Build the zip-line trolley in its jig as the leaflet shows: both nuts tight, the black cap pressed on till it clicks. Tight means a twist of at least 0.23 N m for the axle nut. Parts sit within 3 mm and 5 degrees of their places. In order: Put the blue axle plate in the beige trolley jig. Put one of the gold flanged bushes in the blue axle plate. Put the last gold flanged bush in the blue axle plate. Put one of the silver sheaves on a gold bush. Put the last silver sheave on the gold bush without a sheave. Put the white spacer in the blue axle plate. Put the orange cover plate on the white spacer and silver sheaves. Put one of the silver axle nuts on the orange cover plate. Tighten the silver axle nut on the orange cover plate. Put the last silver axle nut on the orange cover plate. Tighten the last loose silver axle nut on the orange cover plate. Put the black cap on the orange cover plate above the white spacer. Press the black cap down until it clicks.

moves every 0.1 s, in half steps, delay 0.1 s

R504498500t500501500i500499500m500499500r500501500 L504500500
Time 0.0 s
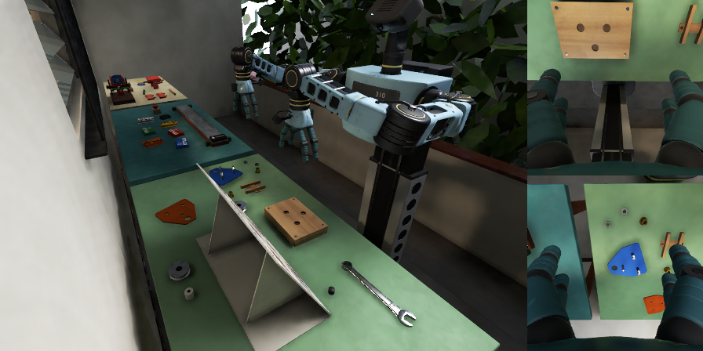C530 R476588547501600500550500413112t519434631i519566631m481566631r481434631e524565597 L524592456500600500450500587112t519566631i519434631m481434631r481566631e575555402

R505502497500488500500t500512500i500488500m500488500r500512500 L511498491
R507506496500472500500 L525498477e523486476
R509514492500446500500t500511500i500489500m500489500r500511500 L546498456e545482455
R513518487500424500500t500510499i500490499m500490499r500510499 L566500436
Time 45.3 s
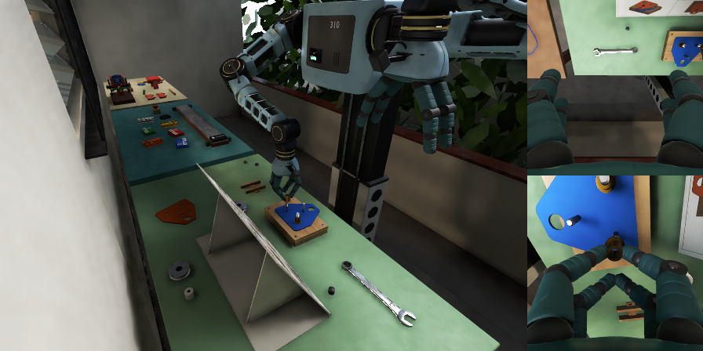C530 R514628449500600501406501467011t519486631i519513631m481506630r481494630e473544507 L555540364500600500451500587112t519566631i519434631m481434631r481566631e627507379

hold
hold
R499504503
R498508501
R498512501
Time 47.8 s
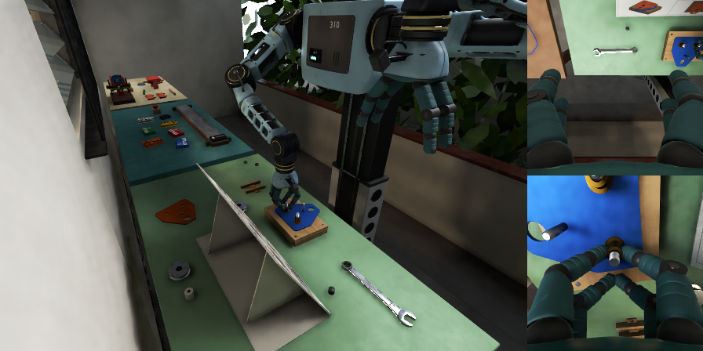C530 R513640449500600500406501467011t519486631i519513631m481506630r481494630e477549506 L555540364500600500451500587112t519566631i519434631m481434631r481566631e627507379

hold
Rt500504499i500493498m500495498r500505498
Rt500499500i500499500m500501500r500501500
Rt500498500i500502500m500502500r500498500
Rt500496500i500504500m500504500r500496500
Rt500492500i500508500m500511500r500488500
Rt500493500i500508500m500511501r500488501
Rt500498500i500504500m500509501
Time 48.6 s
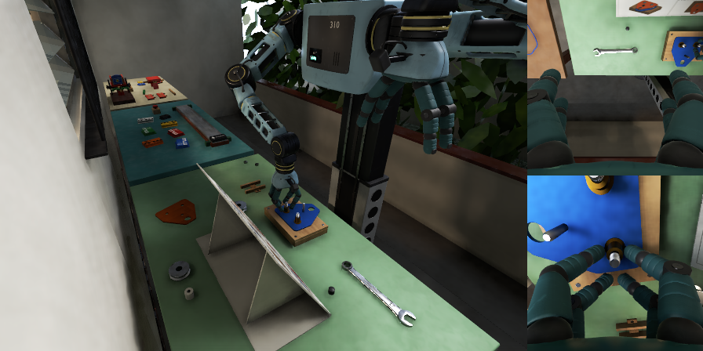C530 R514640449500600500406501467023t519480631i519519631m481513630r481488631e477549506 L555540364500600500451500587112t519566631i519434631m481434631r481566631e627507379

Rr500494501
Ri500499500m500503500r500497500
hold
R499492503
R499478503
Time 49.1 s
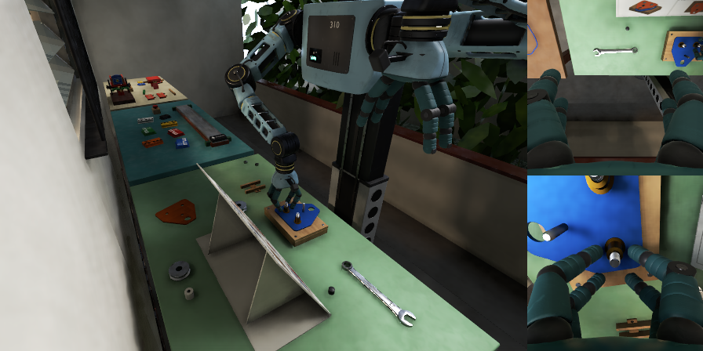C530 R514640449500600500406501467025t519480631i519521631m481520631r481480631e477549506 L555540364500600500451500587112t519566631i519434631m481434631r481566631e627507379

R499456503
R498430504
R476420515500494500500
R441426533501484502500
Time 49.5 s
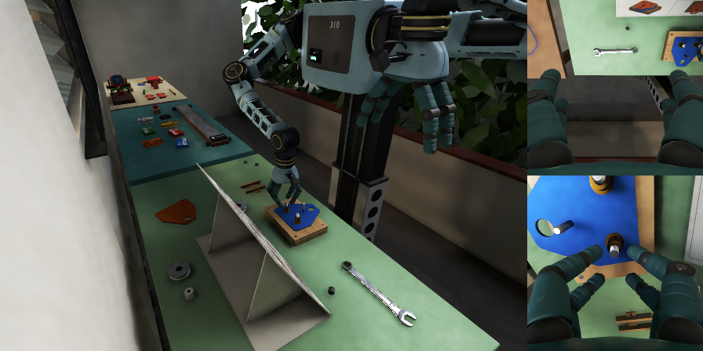C530 R513633449500600500406500467025t519480631i519521631m481520631r481480631e475546507 L555540364500600500451500587112t519566631i519434631m481434631r481566631e627507379

R403448553501476502500
R377474565500470500500
R366498565502470499500
R364516554502470499500
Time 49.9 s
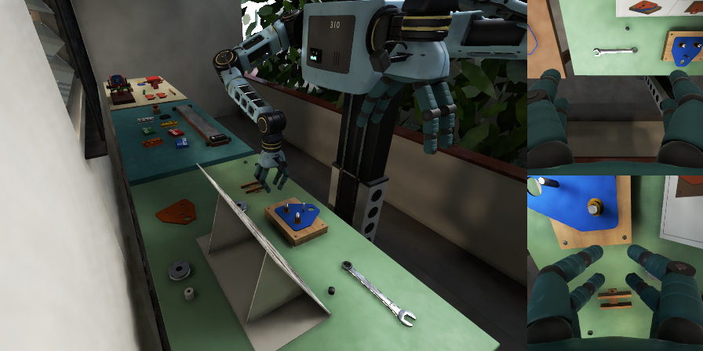C530 R500624455500600500410500456025t519480631i519521631m481520631r481480631e465537517 L555540364500600500451500587112t519566631i519434631m481434631r481566631e627507379

R373528536501472502500
R392538513501474502500
R417540496501480502500
R444536486500484500500
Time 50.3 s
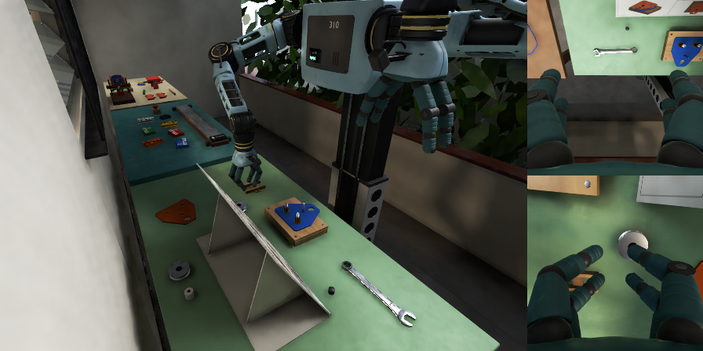C530 R479628463501600500419501441025t519480631i519521631m481520631r481480631e462534526 L555540364500600500451500587112t519566631i519434631m481434631r481566631e627507379

R465524487498490501500
R483512492
R494504499
hold
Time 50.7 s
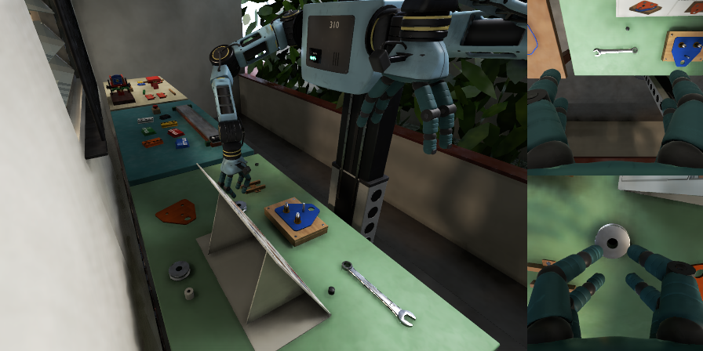C530 R471633460501600501423501436025t519480631i519521631m481520631r481480631e463535524 L555540364500600500451500587112t519566631i519434631m481434631r481566631e627507379

hold
hold
R507516503t500494500i500505500m500506500r500494500
R513536501t500482500i500517500m500518500r500482500
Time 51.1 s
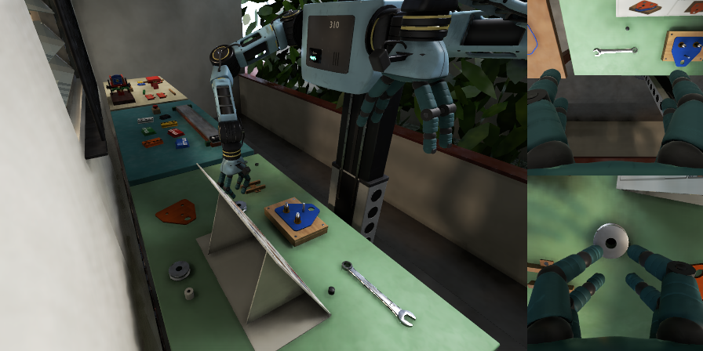C530 R471633460500600500424500436025t519480631i519521631m481520631r481480631e463535524 L555540364500600500451500587112t519566631i519434631m481434631r481566631e627507379

R516552502t500482500i500518500m500518500r500482500
R513560501
R508556502
R504550502
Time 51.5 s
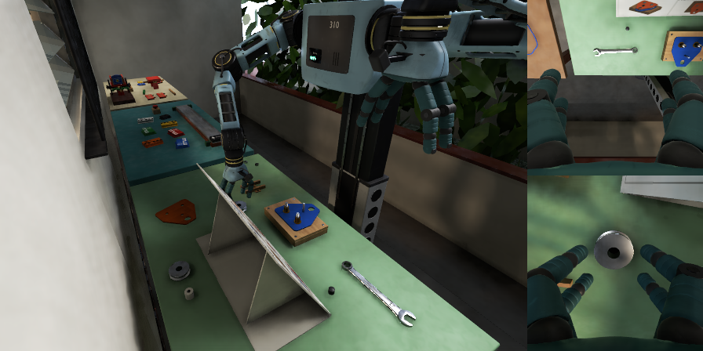C530 R473640460500600500423501436058t519462631i519536632m481537631r481464631e465540521 L555540364500600500451500587112t519566631i519434631m481434631r481566631e627507379

R502540503
R501530502
R502518503
hold
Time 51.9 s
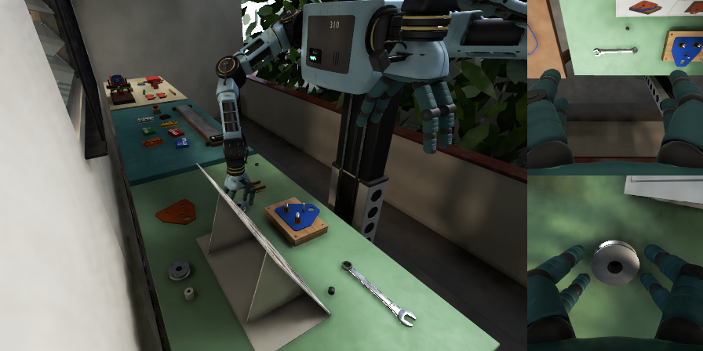C530 R473648460500600500424501436062t519461631i519539631m481539631r481461631e469544519 L555540364500600500451500587112t519566631i519434631m481434631r481566631e627507379

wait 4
R499498503
hold
hold
Rt500512500i500488500m500488500r500512500
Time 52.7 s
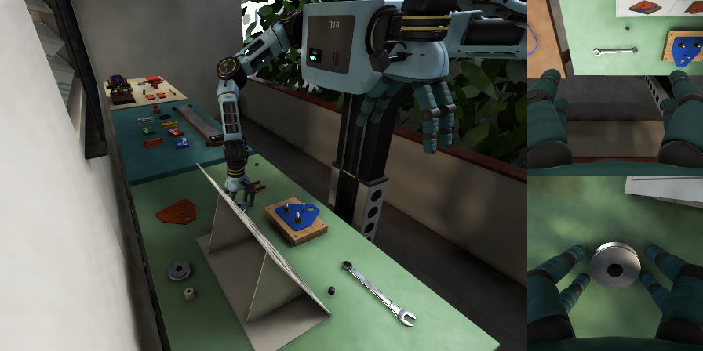C530 R473649460500600500424500436062t519461631i519539631m481539631r481461631e469545519 L555540364500600500451500587112t519566631i519434631m481434631r481566631e627507379

hold
Rt500512500i500488500m500488500r500512500
Rt500512500i500487500m500488500r500512500
Rt500502499i500497499m500497499r500503499
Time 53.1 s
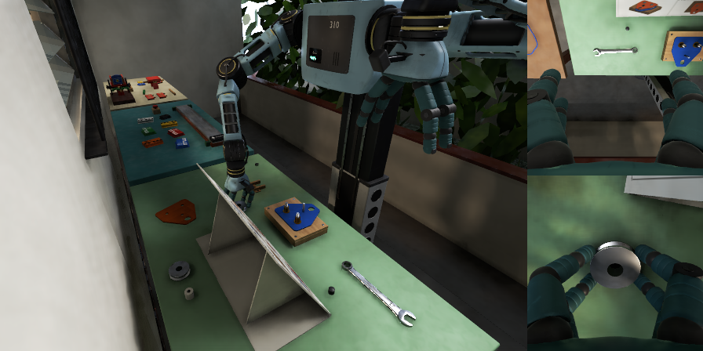C530 R473649460500600500424500436039t519473631i519528632m481529631r481472631e469545519 L555540364500600500451500587112t519566631i519434631m481434631r481566631e627507379

Rt500504498i500492497m500491497r500508497
R499500503t500506497i500489496m500488496r500511496
Rr500511497
Ri500491498
hold
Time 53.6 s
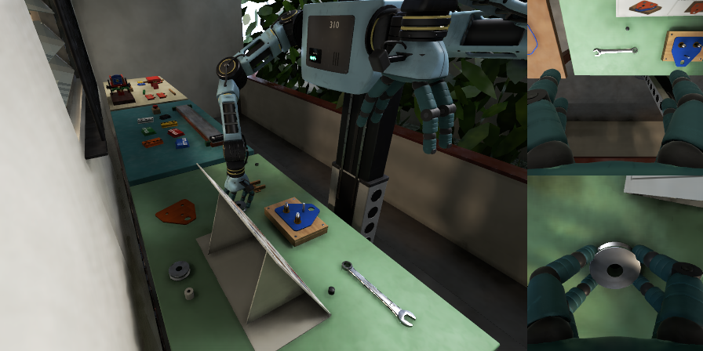C530 R473649460500600500424500436035t519474630i519526631m481527631r481473631e469545519 L555540364500600500451500587112t519566631i519434631m481434631r481566631e627507379

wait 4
R502492503
R502484503497500499500
R502468503496500498500
R502452503495500496500
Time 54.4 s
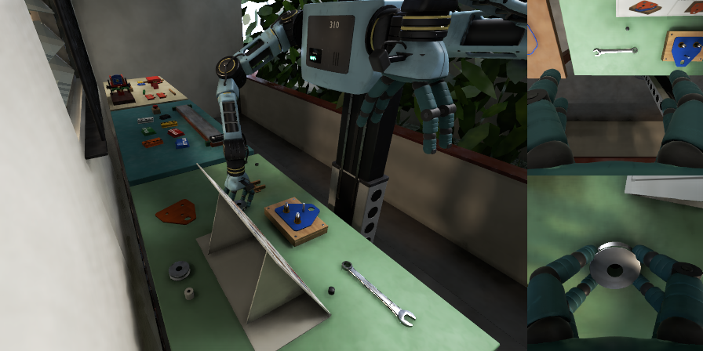C530 R473648460500600499423500436035t519474630i519526631m481527631r481473631e468544519 L555540364500600500451500587112t519566631i519434631m481434631r481566631e627507379

R518432505495504496500
R543416511495510496500t499507498i500489497m500488497r500512497
R580412513495516496500i500488497m500486497r500514497
R617418512494522494500t499509498i500486496m500484496r500516496
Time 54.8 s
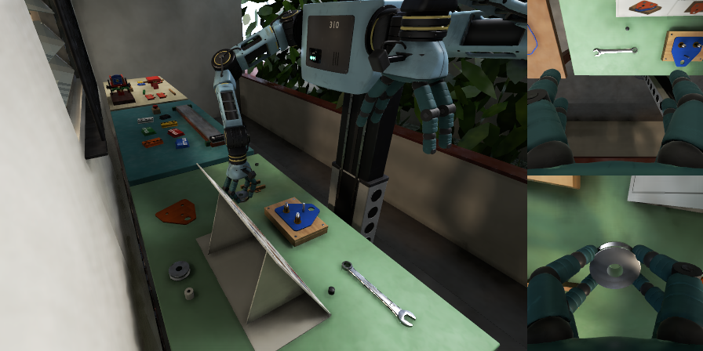C530 R477636461502600496421499438035t519474630i519526631m481527631r481473631e464539524 L555540364500600500451500587112t519566631i519434631m481434631r481566631e627507379

R642436492496524493500t500509498
R650454460496526493500
R643474422495526496500
R627488394495526496500
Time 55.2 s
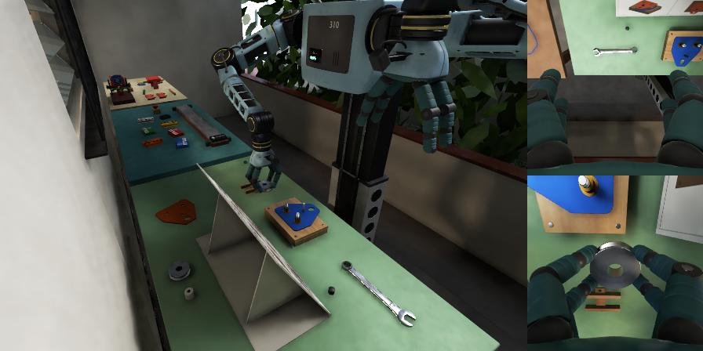C530 R500626457504600493413500450035t519475630i519526631m481527631r481474631e464538524 L555540364500600500451500587112t519566631i519434631m481434631r481566631e627507379

R609500385495524496500
R593508393493520497500
R572514413491516497500
R553518438491512497500
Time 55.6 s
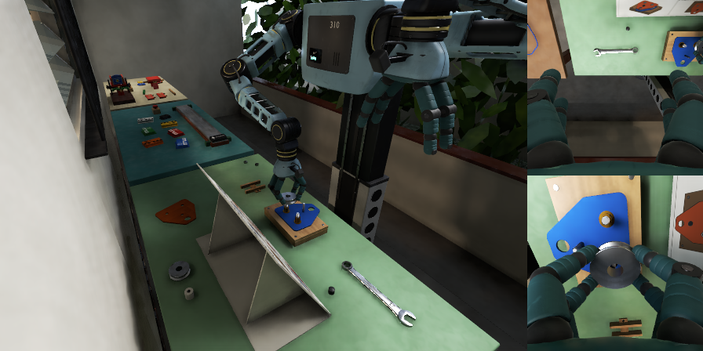C530 R517626438504599490408500462035t519475630i519526631m481527631r481474631e474545506 L555541364500600500451500587112t519566631i519434631m481434631r481566631e627507379

R533516462492508498500
R517510482
R506504494497502499500
hold
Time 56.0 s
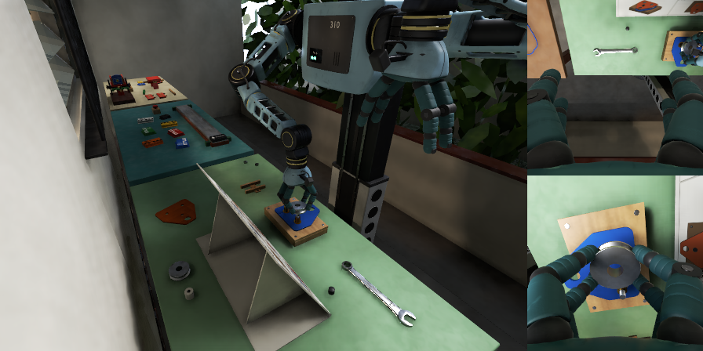C530 R523629431505599486406500466035t519475630i519526631m481527631r481474631e481548499 L555540364500600500451500587112t519566631i519434631m481434631r481566631e627507379

hold
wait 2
R500504504
R500508507501500502500
R500512507
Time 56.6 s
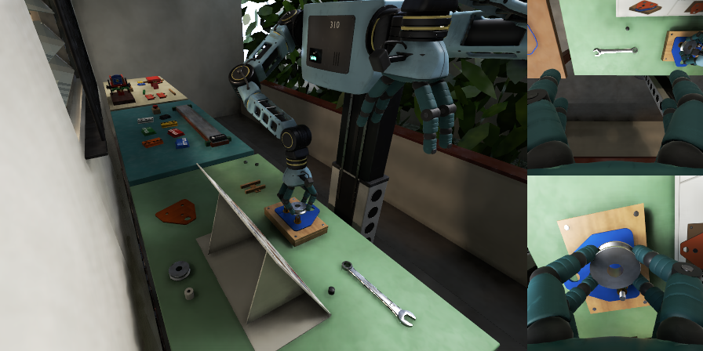C530 R523629431505599486406500467035t519475630i519526631m481527631r481474631e482548499 L555540364500600500451500587112t519566631i519434631m481434631r481566631e627507379

R500512504
R500512504
R502512503
R502512503
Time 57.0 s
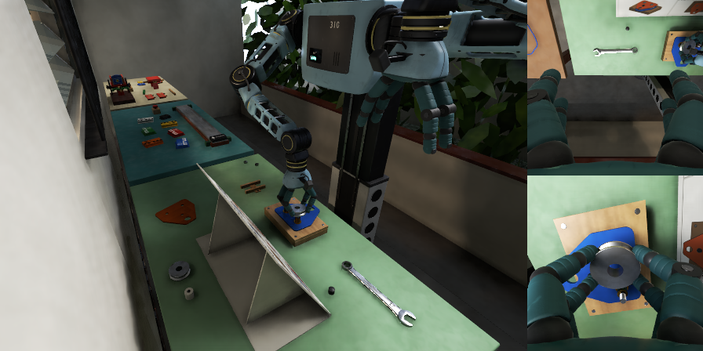C530 R523632431504599487406500467035t519475630i519526631m481527631r481474631e482549499 L555540364500600500451500587112t519566631i519434631m481434631r481566631e627507379

R501512502
R499512503
R499512503
R500512504
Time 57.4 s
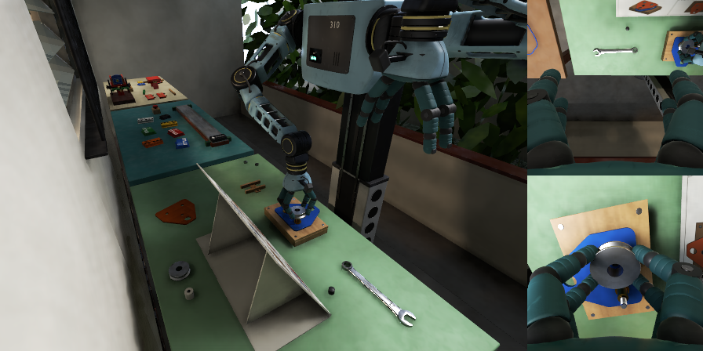C530 R523634431504599487406500467035t519475630i519526631m481527631r481474631e483550499 L555540364500600500451500587112t519566631i519434631m481434631r481566631e627507379

R502508503
R501506502
R502502499
R502500496
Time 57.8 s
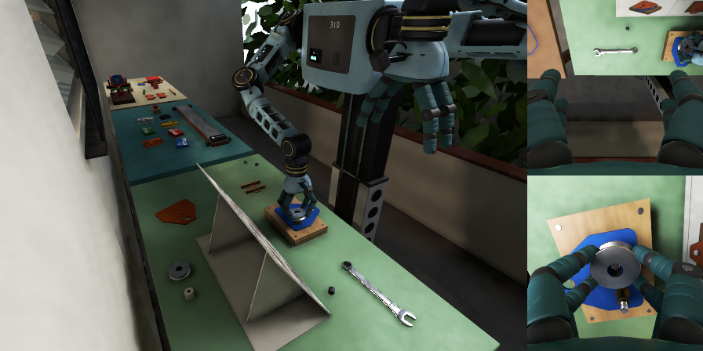C530 R523636431504599487406500466035t519475630i519526631m481527631r481474631e484551499 L555540364500600500451500587112t519566631i519434631m481434631r481566631e627507379

R502500496
R502502496504500502500
R502504496510500505500
R503506498516500506500
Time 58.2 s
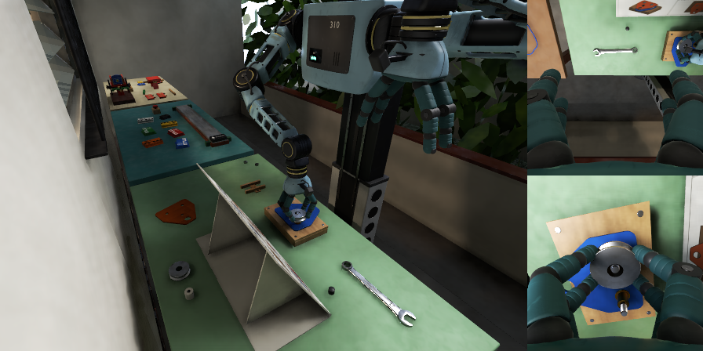C530 R523636430504599488406500467034t519475630i519526631m481527631r481474631e485551498 L555540364500600500451500587112t519566631i519434631m481434631r481566631e627507379

R502508499519500507500
R501510502516500506500
R502510503512500504500
R500510504507500503500
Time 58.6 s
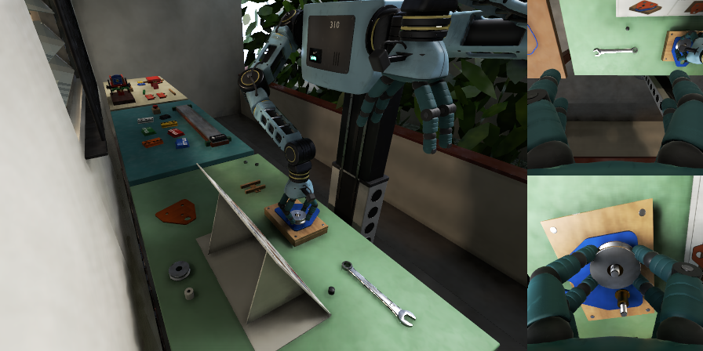C530 R523638430501600498406500466034t519475630i519526631m481527631r481474631e490551493 L555540364500600500451500587112t519566631i519434631m481434631r481566631e627507379

R500508504
R500508504
R501506502t499508498i501486496m501484495r501515495
R501506502i501486496m501484495r501515495
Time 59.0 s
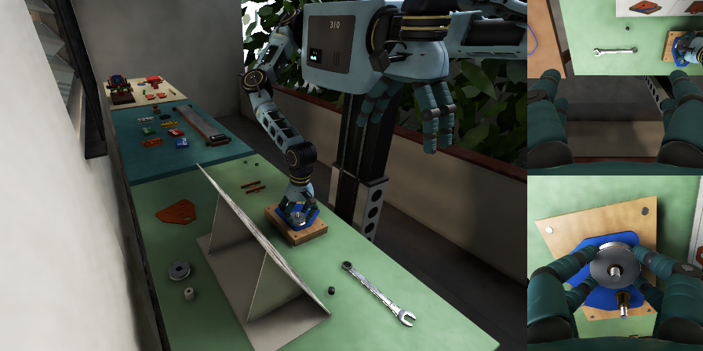C530 R523640430500600501406500466034t519475630i519526631m481527631r481474631e492551492 L555540364500600500451500587112t519566631i519434631m481434631r481566631e627507379

Ri501486496m501484495r501515495
Ri501486496m501485495r501515496
Ri501486496m501485495r501515496
Ri501486496m501485495r501515496
Ri501486496m501485496r501515496
R499498503i501486496m501485496r501515496
Ri501486496m501485496r501515496
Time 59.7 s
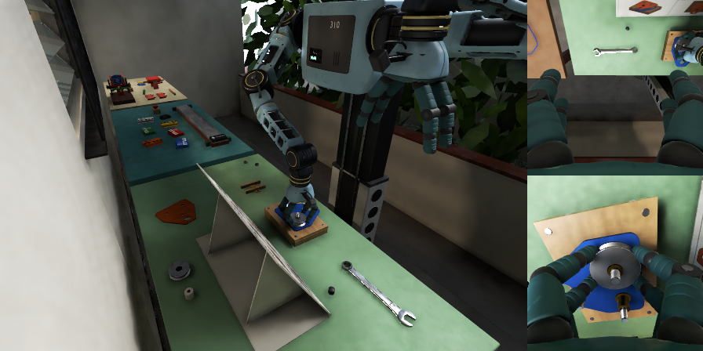C530 R523640430500600501406500466034t519475630i519525630m481526630r481474630e493551491 L555540364500600500451500587112t519566631i519434631m481434631r481566631e627507379

Ri501486496m501485496r501515496
Ri501486496m501485496r501515496
Rt499505499i501490498m501489498r501511498 L497498502498500501500
R502500503t500502500i500497500m500497500r500503500 L481498493495500508500
R500500504t500499500i500501500m500501500r500499500 L461496480493500514500
Rt500497500i500503500m500503500r500497500 L435496466486500523500
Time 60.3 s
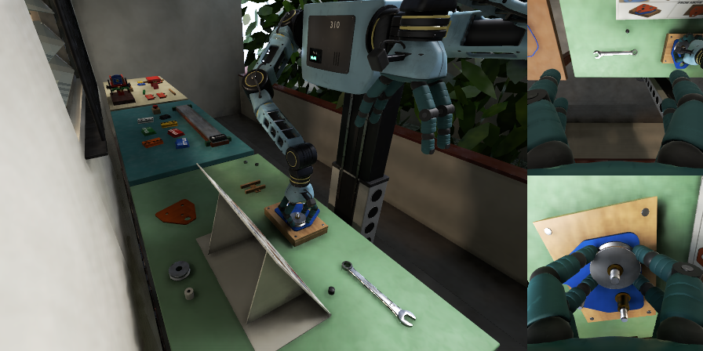C530 R523640430500600501406500466036t519474630i519526631m481527631r481473631e493551491 L553540363498600499451500587112t519566631i519434631m481434631r481566631e626507379

Rt500494500i500506500m500505500r500495500 L414496455483500530500
R499496503t500490500i500510500m500509500r500491500 L404494450479500535500
R501492502t500491500r500491500 L403494448478500536500
R501482502t500495500i500505500m500504500r500495500 L409492451478500533500
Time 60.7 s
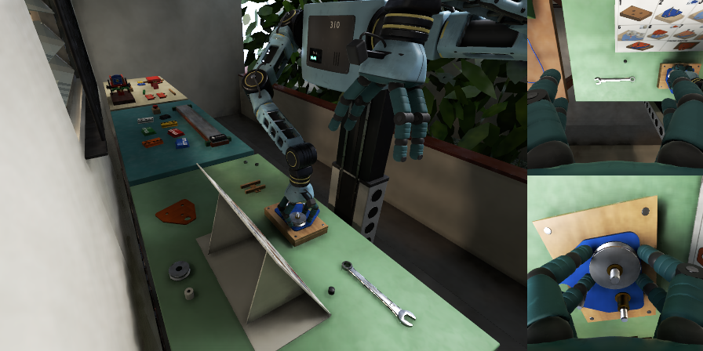C530 R523640430500600501406500466050t519467630i519533631m481534631r481467631e493551492 L539540355482598490451499587112t519566631i519434631m481434631r481566631e621507375

R502474503 L418494458482500531500
R502462503 L428494463482500528500
R500454504 L439494468485500524500
R501446502 L450492475487500520500
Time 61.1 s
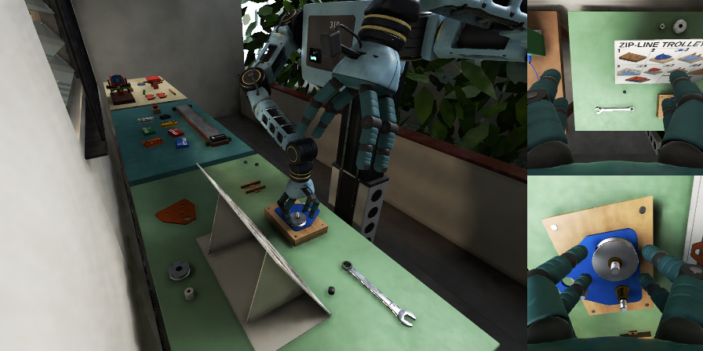C530 R523635430500600500406500466056t519464630i519536631m481536631r481464631e491550492 L524539347466592481451500587112t519566631i519434631m481434631r481566631e616508372

R499444503 L462492482491500515500
R499448503 L477494491
R502454503
R502466503 L498496501498500504500
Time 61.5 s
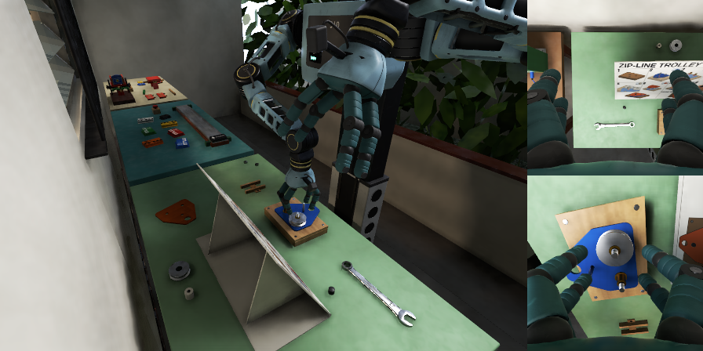C530 R523626430500600500406500466056t519464630i519536631m481536631r481464631e487546492 L518538344459588477451500587112t519566631i519434631m481434631r481566631e614508371

R502476503
hold
R499492503
hold
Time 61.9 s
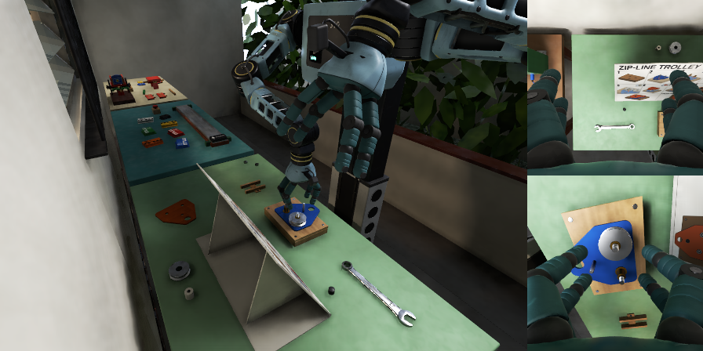C530 R523623430500600500406500466056t519464630i519536631m481536631r481464631e485544492 L518538344458588477451500587112t519566631i519434631m481434631r481566631e614508371

R499498503
L500498504
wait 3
L502498506
hold
hold
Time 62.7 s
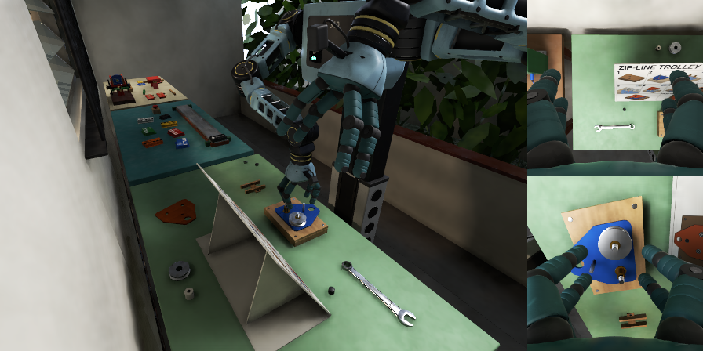C530 R523622430500600501406500466056t519464630i519536631m481536631r481464631e485544492 L518538344458588477451500587112t519566631i519434631m481434631r481566631e614508371

hold
R488486515 L508512505510486489500t500493500i500507500m500507500r500493500
R475468528 L515532505522468479500t500488500i500512500m500512500r500488500
R455446548 L524554504533448467500t500488500i500512500m500512500r500488500
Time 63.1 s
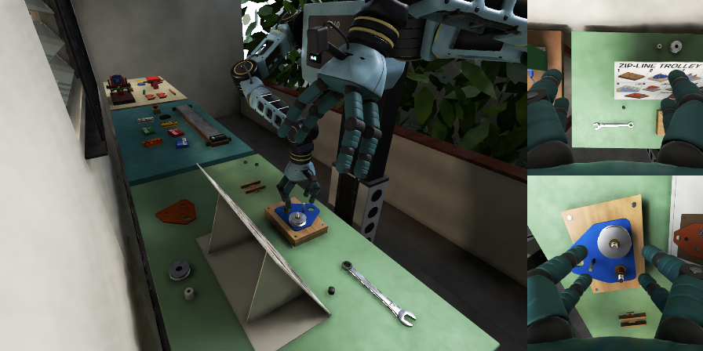C530 R522621431499600500406500466056t519464630i519536631m481536631r481464631e484544492 L519539344462590478448499585109t519562631i519437631m481437631r481563631e614508371

R437428564 L527572504541438460500t500489500i500511500m500511500r500489500
R422412581 L527578504539438461500t500489500i500511500m500511500r500489500
R412398592 L524576504534446464500t500489500i500511500m500511500r500489500
R409390599e423438609 L521570503526460474500t500490500i500511500m500511500r500489500
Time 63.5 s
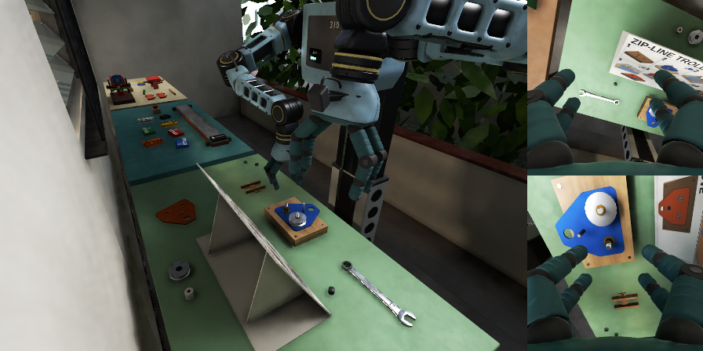C530 R511609442500600499406499466056t519464630i519536631m481536631r481464631e472538502 L523552344488599491422496562080t519547631i519451631m481451631r481549631e605510367

R406386601e435438618 L517560504517474482500t500496500i500506500m500506500r500494500
R406386601 L512550504510486489500t500483498i500526497m500526497r500474497
R405386599 L508538505504492495500t500496500i500506500m500506500r500494500
R403386601 L502522503t500482497i500527494m500527494r500473494
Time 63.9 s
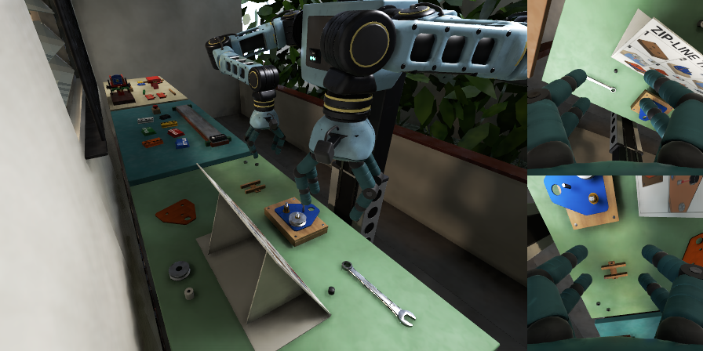C530 R496590458500600499406499466056t519464630i519536631m481536631r481464631e460527523 L526562344500600500413500549051t519534631i519467631m481467631r481533631e600512366

R404388602 L502510503t500507500i500491500m500491500r500509500
R406392606
R411396612 Lt500511501
R418408627
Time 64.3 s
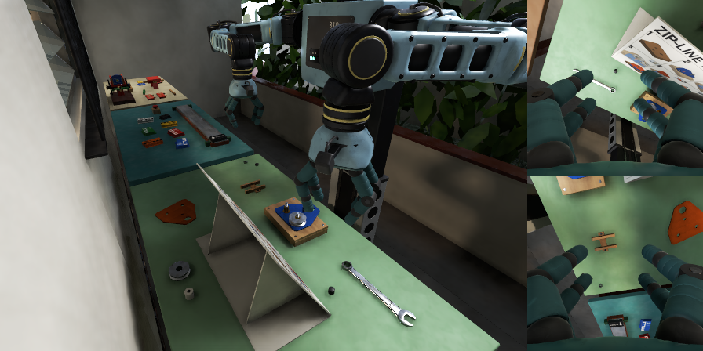C530 R480571475500600499406499466056t519464630i519536631m481536631r481464631e458516546 L526564344500600500412500548054t519537631i519466631m481466631r481534631e600513366

R426422640
R440446658
R453464668
R465482675
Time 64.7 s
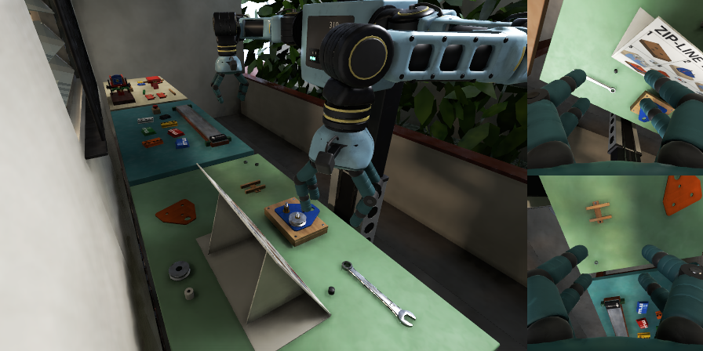C530 R468559499500600499406499466056t519464630i519536631m481536631r481464631e468510572 L526564344500600500412500548061t519539631i519462631m481462631r481538631e600513366

R473492677
R477498679 L501498502
R480498672e658500584 Le496500500
R482498657e638502556
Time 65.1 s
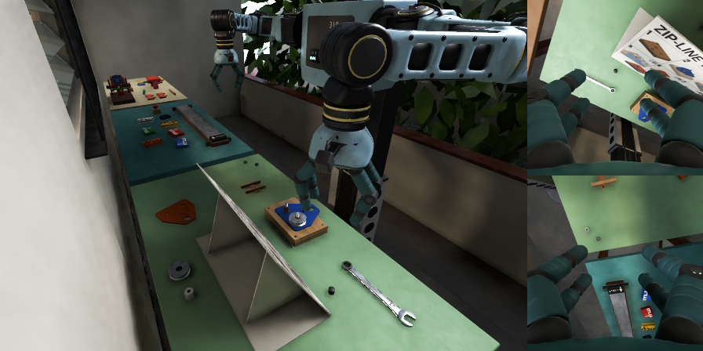C530 R463557528500600499406499466056t519464630i519536631m481536631r481464631e492509596 L526564345500600500412500548061t519539631i519461631m481461631r481539631e600513366

R485500636e613504535
R490500606e581504519
R493500578
R496500545
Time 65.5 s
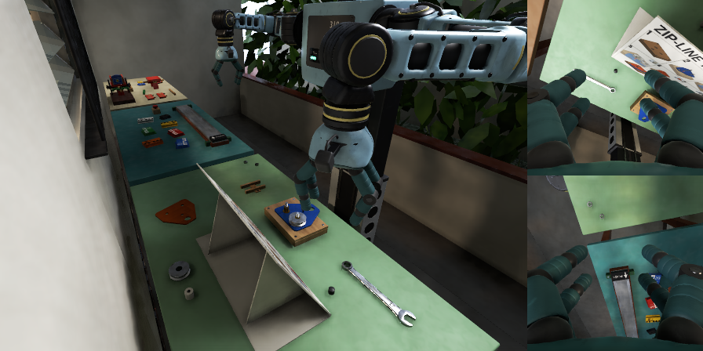C530 R461557550500600499406500466056t519464630i519536631m481536631r481464631e514509603 L526564345500600500412500548061t519539631i519461631m481461631r481539631e600512366

R498500523
hold
hold
hold
hold
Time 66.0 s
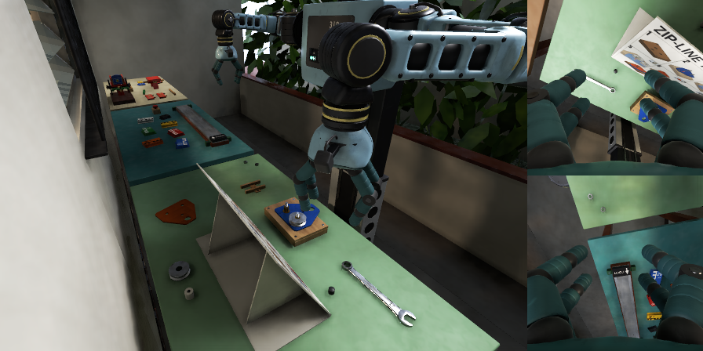C530 R460557554500600500406500466056t519464630i519536631m481536631r481464631e518510604 L526564344500600500412500548061t519539631i519461631m481461631r481539631e600513366

hold
L503500501
R503500501 L502500499
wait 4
B500502495
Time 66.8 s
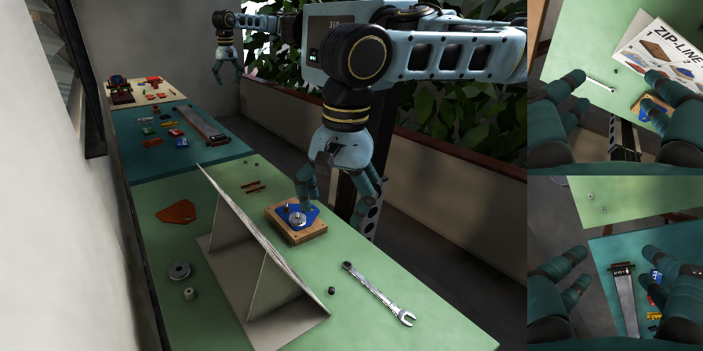C530 R460557554500600500406500466056t519464630i519536631m481536631r481464631e518510604 L526564344500600500412500548061t519539631i519461631m481461631r481539631e600513366

B499506485
B499510475
B498514465
B498517456
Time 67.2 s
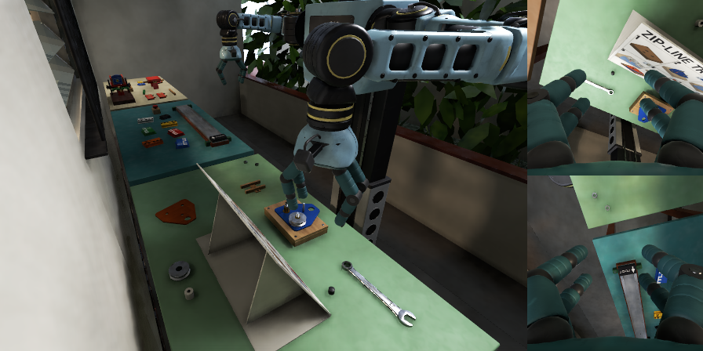C530 R465558558500600500404500472056t519464630i519536631m481536631r481464631e524510604 L519564345500600500415500553061t519539631i519461631m481461631r481539631e596513363

B498520447
B498524440
B497526433
B497528428
